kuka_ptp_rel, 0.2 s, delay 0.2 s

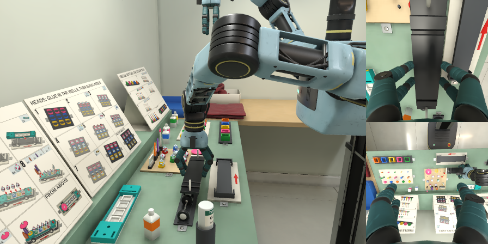R joints -21 144 52 80 139 -110 -56, 412 -236 498, 0 0 -100, 0 100 0, 112, tips 19 -66 131, 19 66 131, -19 66 131, -19 -66 131. L joints 107 18 -125 100 -77 59 -106, 439 56 71, 0 0 -100, -100 -2 0, 47, tips 19 32 131, 19 -31 131, -19 -31 131, -19 32 131. Torso joints 672. Base. Camera 345 814 450, 16 -95 -28, -99 -16 -1

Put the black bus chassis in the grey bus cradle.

R: PTP_REL {A1 -0.08, A2 0.11, A3 0.01, A4 -0.12, A5 0.02, A6 0.00, A7 -0.02}
L: PTP_REL {A1 -0.64, A2 -4.19, A3 0.45, A4 1.65, A5 -1.74, A6 -1.24, A7 6.43}
L: GRIP(32.0)
